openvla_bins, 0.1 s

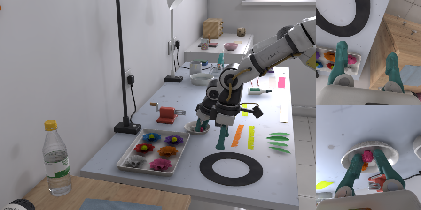R 176 92 1424, -21 77 60, -75 27 -61, 19. L 190 101 1018, -7 91 40, -31 36 -88, 72. Camera 1386, -3 -93 -37

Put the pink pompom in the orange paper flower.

128 124 126 128 128 128 51 128 128 128 128 128 128 255
